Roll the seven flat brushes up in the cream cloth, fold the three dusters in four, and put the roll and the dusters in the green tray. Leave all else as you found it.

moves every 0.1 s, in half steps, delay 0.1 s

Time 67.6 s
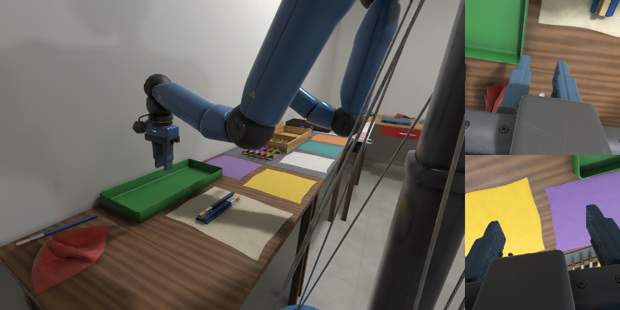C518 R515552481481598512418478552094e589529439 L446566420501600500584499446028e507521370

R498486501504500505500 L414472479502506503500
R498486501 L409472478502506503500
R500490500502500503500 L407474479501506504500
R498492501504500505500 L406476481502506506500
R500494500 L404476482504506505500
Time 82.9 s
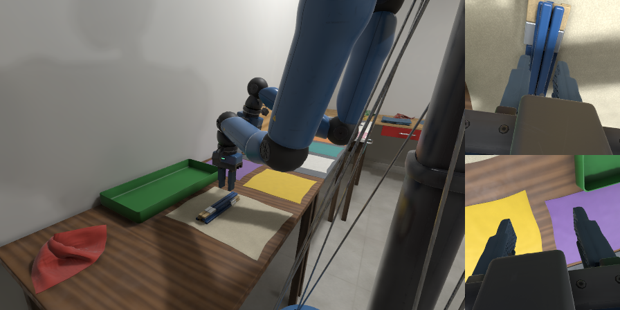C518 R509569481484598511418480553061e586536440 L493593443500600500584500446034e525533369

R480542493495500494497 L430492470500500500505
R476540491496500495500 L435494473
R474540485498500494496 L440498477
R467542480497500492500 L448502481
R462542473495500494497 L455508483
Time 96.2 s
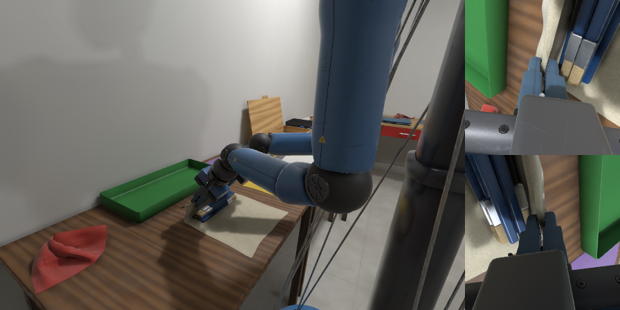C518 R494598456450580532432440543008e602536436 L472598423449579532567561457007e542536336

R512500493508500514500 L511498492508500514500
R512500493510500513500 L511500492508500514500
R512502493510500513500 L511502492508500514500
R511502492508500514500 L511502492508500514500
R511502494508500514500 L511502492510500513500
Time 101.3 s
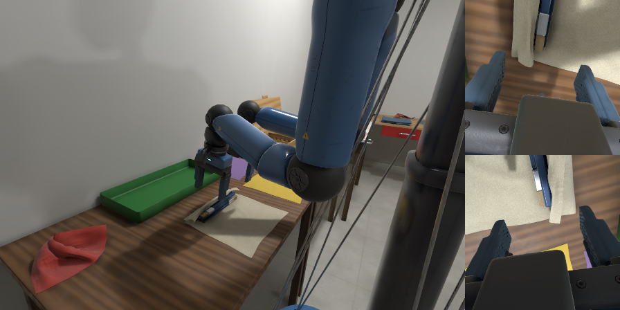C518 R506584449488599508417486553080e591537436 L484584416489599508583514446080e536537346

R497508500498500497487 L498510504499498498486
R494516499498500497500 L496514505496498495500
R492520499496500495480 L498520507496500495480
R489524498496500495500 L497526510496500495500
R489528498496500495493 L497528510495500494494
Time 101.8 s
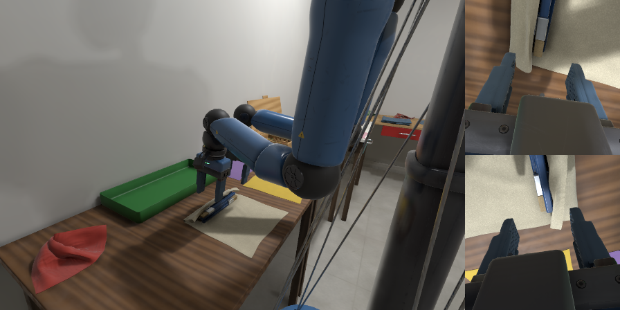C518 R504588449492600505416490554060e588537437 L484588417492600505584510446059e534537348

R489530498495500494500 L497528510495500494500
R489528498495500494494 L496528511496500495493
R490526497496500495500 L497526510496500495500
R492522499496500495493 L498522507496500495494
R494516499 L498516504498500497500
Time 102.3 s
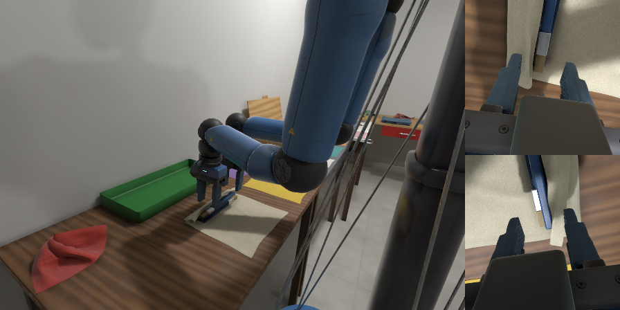C518 R501596448497600501416497554041e582536438 L483596420497600501584503446041e531536353

R494510499498500497500 L498510504499500496500
L500504503
hold
hold
hold
L502500499
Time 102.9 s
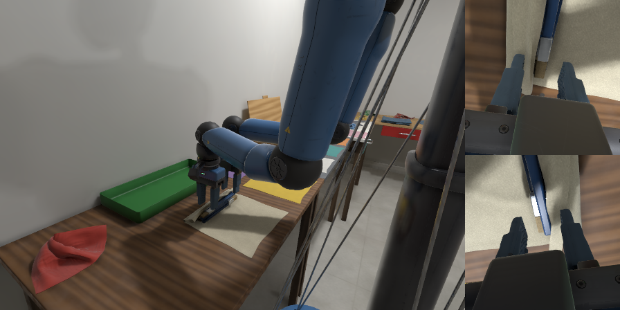C518 R500598448499600500416500554040e580535438 L482598420500600500584500446040e529536355

R500502500 L500502500
L500504500
R500504500 L500504500
R502506499 L500506500
R502508499 L500506500
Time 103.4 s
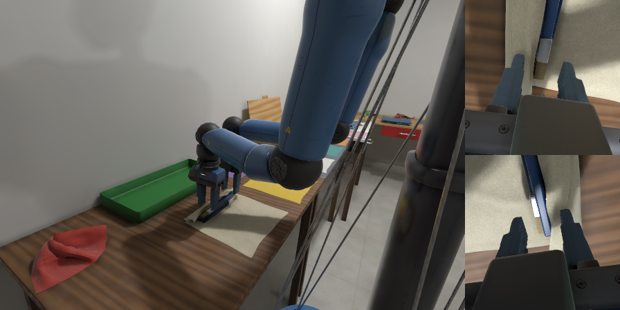C518 R500599448499600500416500554040e580535438 L482599420500600500584501446040e529536355

R500508500 L500508500
R500508500 L502510499
R500508500 L500510500
R500510500 L500508500
R500510500 L500508500
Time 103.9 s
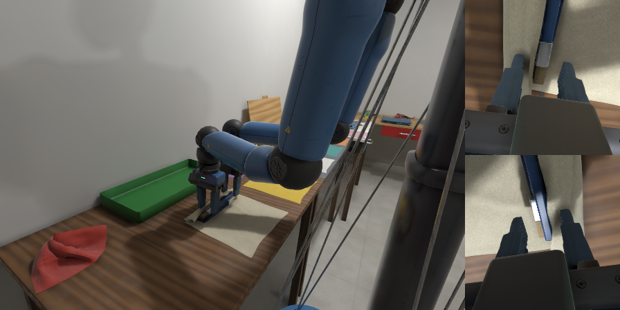C518 R500601448499600500416500554040e580535438 L482602420500600500584500446040e529536356

R500508500 L502508499
R500506500 L500508500
R500506500 L500506500
R500506500 L500506500
hold
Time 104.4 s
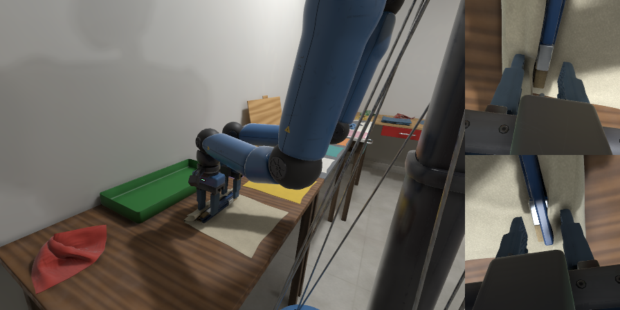C518 R500603448499600500416499554040e579535438 L482603421499600500584501446041e529536356

R500500500 L502500499
hold
hold
R502498499 L500498500
hold
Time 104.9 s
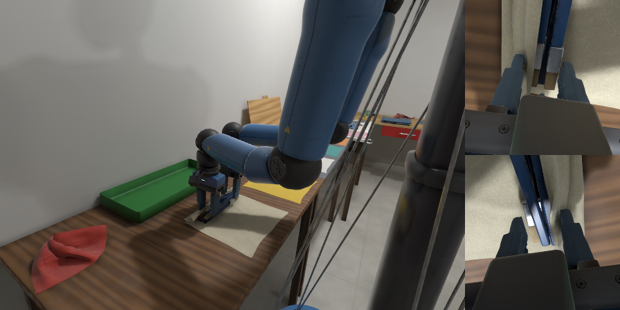C518 R500603448499600500416500554040e579535438 L482603420500600500584500446040e529536356

hold
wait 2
R503498500 L502498499
R504496499502500499500 L503496498
R505494496 L505494496
R506494495 L506494495
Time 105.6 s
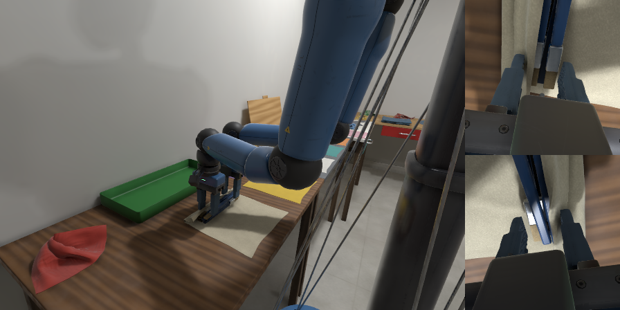C518 R501603448500600500416500554040e580535438 L483603420500600500584500446040e529536355

R509496496 L508496494499500498500
R509496496 L508496494
R510498493 L509496496
R510498493 L511498494
R510498493 L511500494
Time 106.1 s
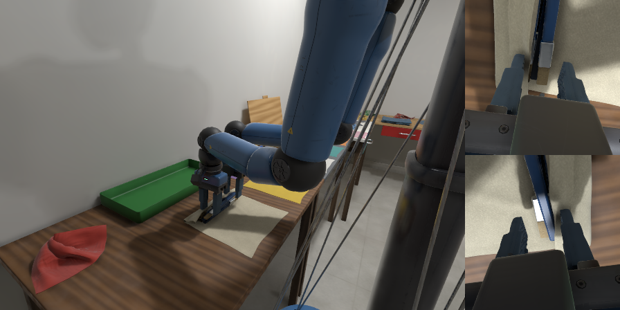C518 R503602447500600500416500554040e582536437 L485602419500600500584500446040e531536353

R512500493 L511500492
R512500493 L511498492
R510498493 L511498494
R510500493 L511500494
R512500493 L511502492
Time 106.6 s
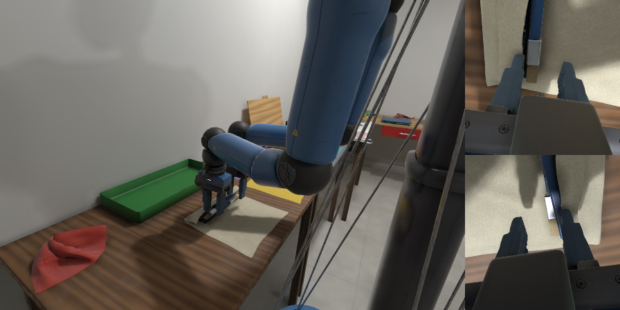C518 R506602445500600500416500554040e585536437 L488602417500600500584500446040e533537351

R512500493 L511500492
R511500492 L512500493
R511500492 L512500493
R512502493 L512502493
R512502493 L511502492
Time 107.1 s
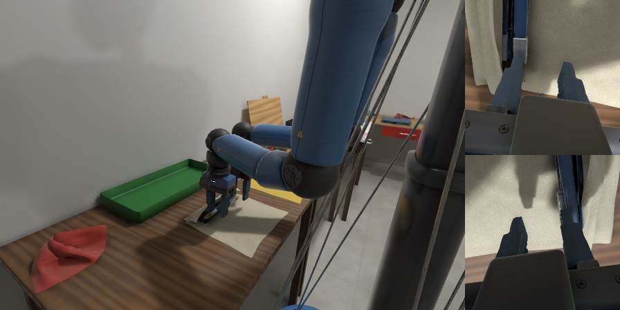C518 R509602443500600500416500554040e588537437 L491602415500600500584500446040e534537348

R511500492 L511500492
R513498490 L514498492
R514496492 L516496491
R514492492 L514492492
R514492492 L512490493
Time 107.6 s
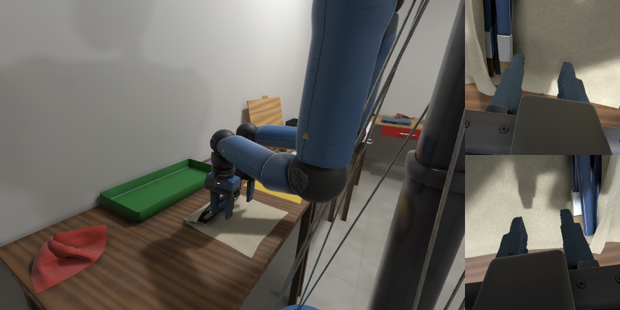C518 R513601440500600501416500554040e593537436 L495601412500600500584500446040e537537345

R510492493 L510492493
R506494495 L506496495
L503498498
hold
hold
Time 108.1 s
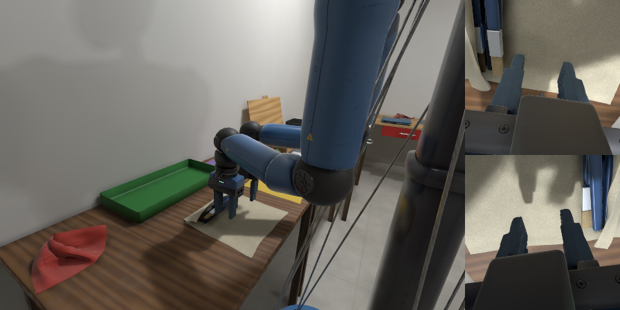C518 R515600439500600500416500554040e594537436 L497600411500600500584500446040e538537343

R506500495 L506500495
R516500491 L513500488
R526500485 L522500479
R534500479500500500497 L530502470500500500497
R542502473499500498497 L535502464
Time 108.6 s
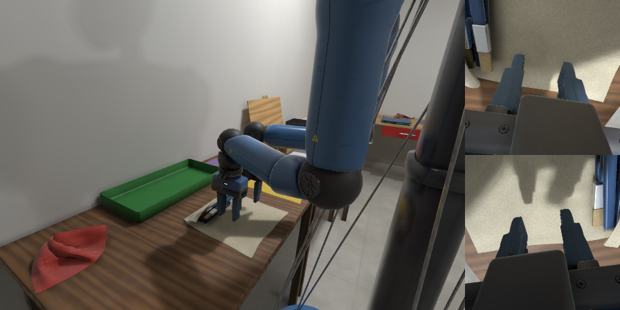C518 R519600437500600500416500554040e598537436 L500600408500600500584500446040e540537340

R545502474 L539504461
R545504474 L539504461
R542506473 L535504464
R536504478 L530504470
R528504484 L525506476500500500500
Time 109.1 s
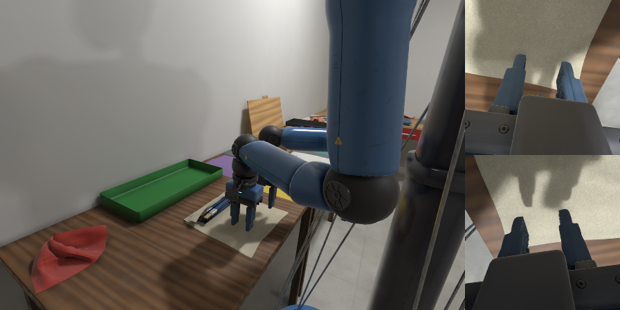C518 R531601429501600500416500554037e608536437 L510601398500600500584500446037e545535328

R520508487 L518510484
R516514491 L513512488
R511518492 L510518487500500500500
R510522493 L508522491
R511522494 L507522492
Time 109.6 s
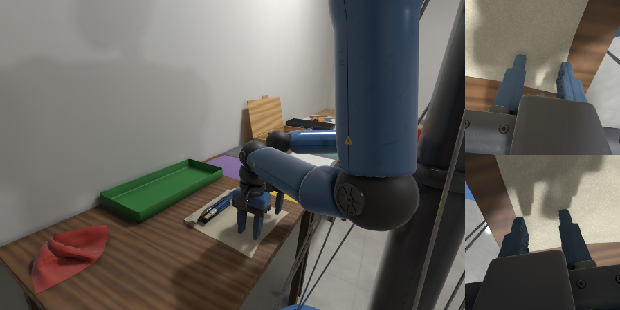C518 R536606426501600500416501554037e613535439 L514606393500600500584500446037e547533322

R509520496 L507520492
R505516496 L506516495
R503510498 L503510498
R502504499 L502504499
hold
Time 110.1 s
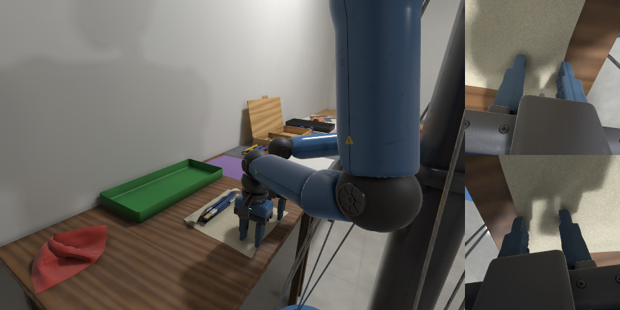C518 R537609425501600500416501554037e614535440 L516609392500600500584500446037e547533321

R500500500 L500500500
hold
L500500500
R500504500 L500502500
R500508500 L500506500
R500508500 L500506500
R500506500
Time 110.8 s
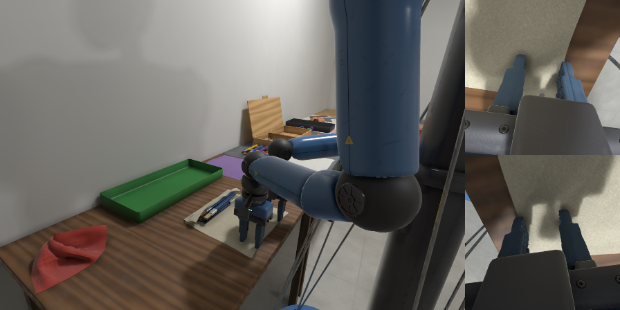C518 R537610425501600500416501554037e613535440 L516610392500600500584500446037e547533321

R500508500
R500508500500500500493 L500504500500500500493
R500506500
hold
R500506500500500500504 L500504500500500500504
hold
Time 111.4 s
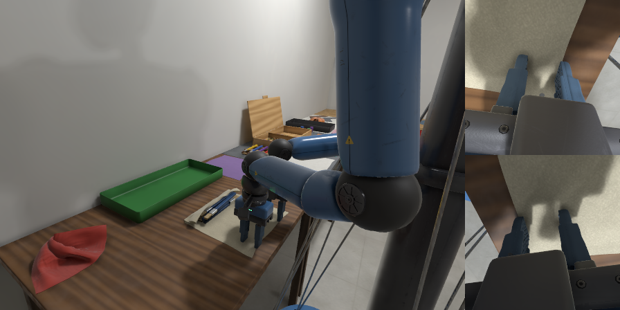C518 R537610425500600500416500554031e613535440 L516610392500600500584500446031e547533321

R500504500
R500504500500500500495 L498504501500500500495
R500506500
L500502500
hold
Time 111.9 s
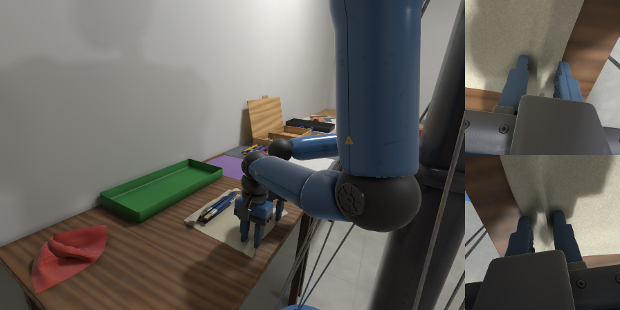C518 R537610425500600500416500554026e613535440 L516610392500600500584500446026e547533321

L499504498
hold
R501504502500500500495 L500504500500500500494
hold
R500506500500500500494 L499504498500500500495
hold
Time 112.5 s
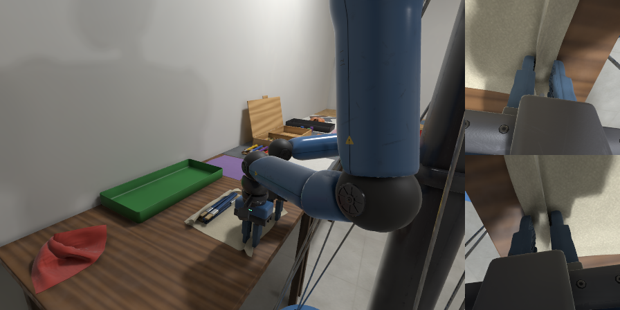C518 R537610425500600500416500554021e613535440 L516610392500600500584500446020e547533321

R501506502500500500495 L500504500500500500495
hold
R500506500500500500497 L500504500500500500496
hold
hold
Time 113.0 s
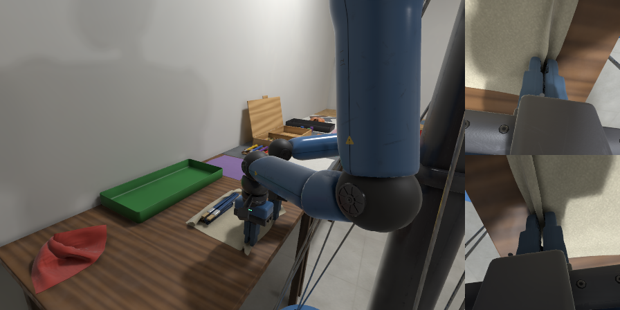C518 R537610425500600500416500554008e614535440 L516610392500600500584500446006e547533321

hold
hold
hold
R501504502 L499506498
hold
R501506502
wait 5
L502504499
hold
R501508502 L499506498
hold
R501506502
hold
hold
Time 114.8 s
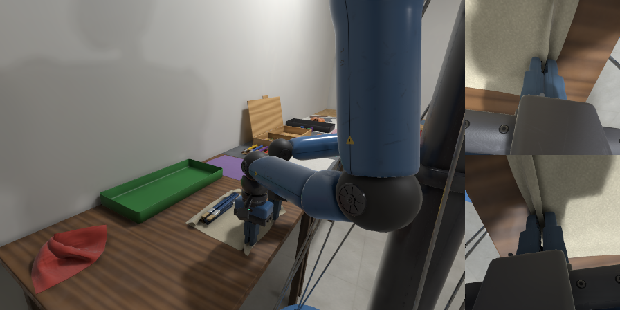C518 R537610425500600500416500554008e614535440 L516610392500600500584500446005e547533321

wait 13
R501508502
hold
R501506502
hold
hold
hold
hold
hold
hold
hold
hold
hold
hold
R501508502
hold
R501506502
hold
hold
hold
hold
hold
hold
L500498500500500500509
L500496500498500501514
L500496500
L500494500500500500521
L500492500
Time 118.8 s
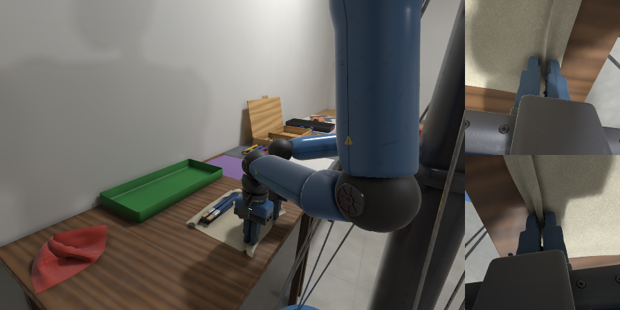C518 R537610425500600500416500554008e614535440 L516609392500600500584500446025e547533321

L500488500500500500505
L498482501
L496476505500500500505
L494468509
L491464512500500500505
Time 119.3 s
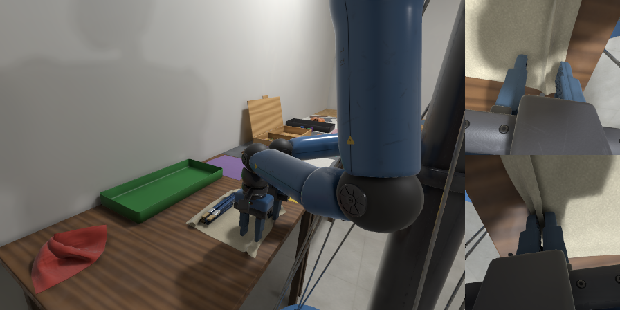C518 R537610425500600500416500554008e614535440 L515603393499600500584500446035e547533321

L489468516
L487476520500500500509
L483484528
L479490536500500500509
L473494548
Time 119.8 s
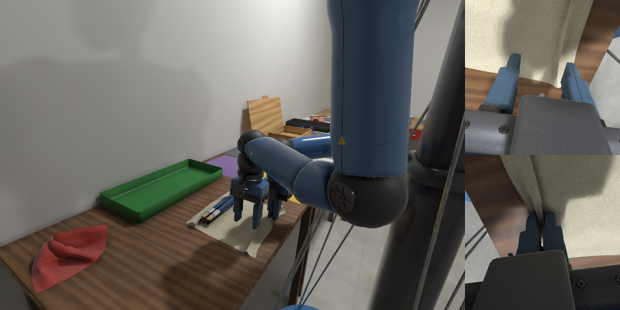C518 R537610425500600500416500554008e614535440 L512597398499600500584501446055e546534325

L466496558499500498509
L460494570
L458494574500500500509
L458496574
L459496573500500500509
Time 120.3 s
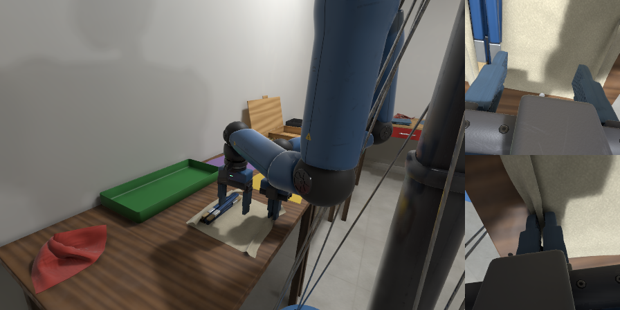C518 R537610425500600500416500554008e614535440 L502596416500600500584500446076e538537342

L461496569
L467498560501500502509
L473498545
L481500532
L489504518
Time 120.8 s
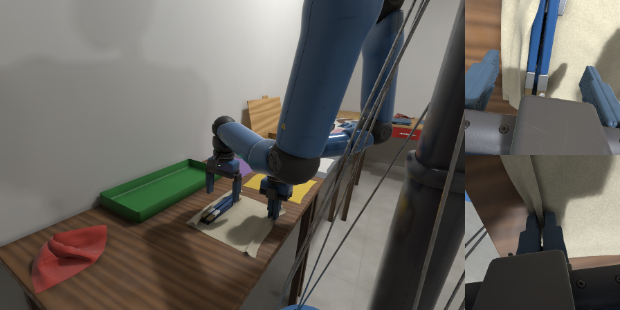C518 R537610425500600499416500554008e614535440 L493596432500600500584500446094e529535361

L493510510
L496518505
L498522504
L498518504
L498512504
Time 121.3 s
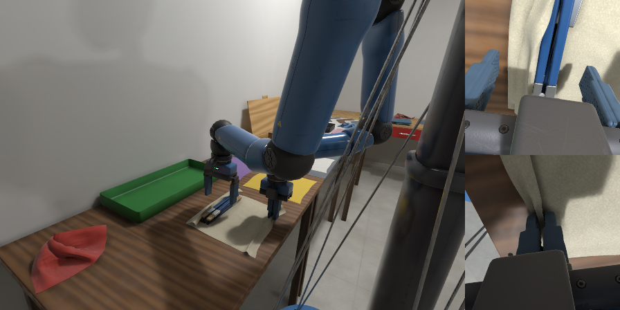C518 R537610425500600500416500554008e614535440 L492600434500600500584500446094e528535363

L500508503
hold
L500500500
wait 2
L500504500
L500512500
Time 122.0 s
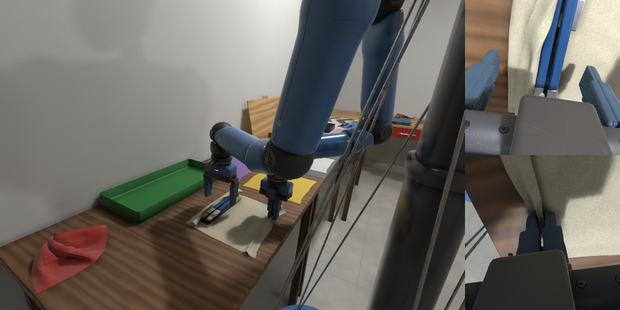C518 R537610425500600500416500554008e614535440 L491601435499600500584501446094e527534363

L500518500
L498522501
L500526500499500498500
L500526500
L498520501
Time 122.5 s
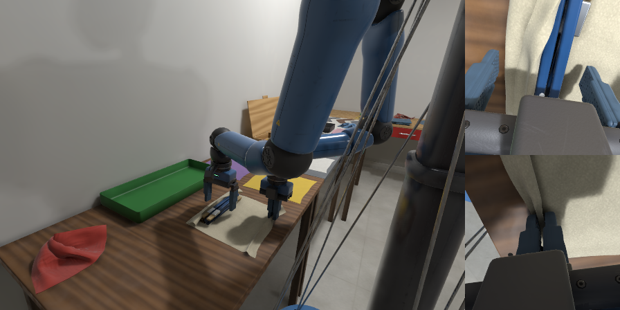C518 R537610425500600500416500554008e614535440 L491606435500600500584500446094e527534364

L498512501
L498506501
L500502500
hold
L500500500500500500497
L498500501
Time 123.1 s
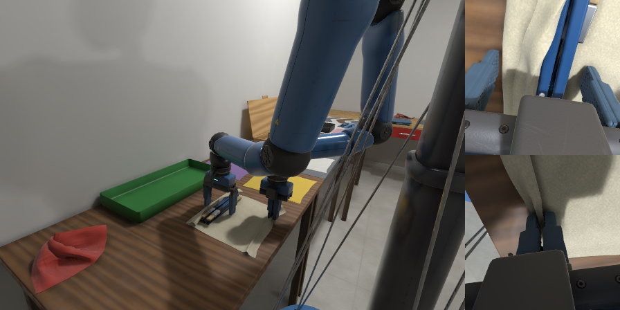C518 R537610425500600500416500554008e614535440 L491609434500600499584500446094e526534365

L498500501500500500493
L497500502
L497500502500500500489
L495500504
L495500504500500500496
hold
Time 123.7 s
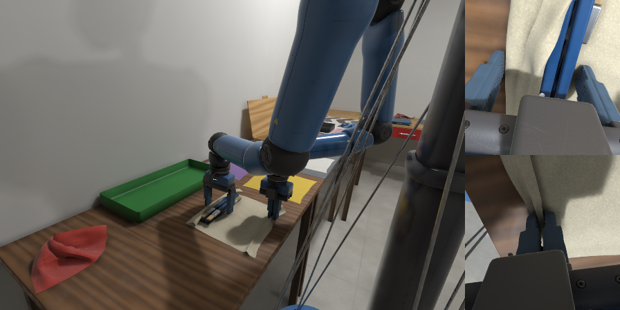C518 R537610425500600500416500554008e614535440 L490609435500600499584500446079e526534366

L497500502500500500497
L497500502
L497500502500500500496
L497500502
L497500502500500500497
